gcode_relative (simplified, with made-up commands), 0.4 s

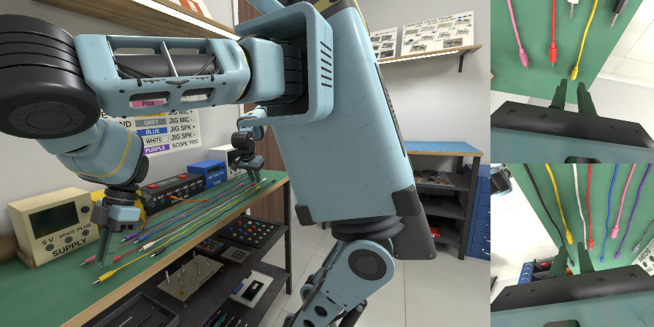R 357 -182 849, 1 -42 -91, 100 0 1, 20. L 366 462 848, 2 42 -91, -100 4 0, 20. Base. Camera -157 659 1143, 54 -81 -22, -84 -54 -6

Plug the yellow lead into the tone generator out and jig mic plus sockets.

T1 G91 G1 X-1.0 Y-1.0 Z-1.1 A0.1 B0.4 C-0.4 S20.4
T2 G91 G1 X-1.3 Y0.8 Z-1.0 A0.4 B0.0 C0.6 S20.4
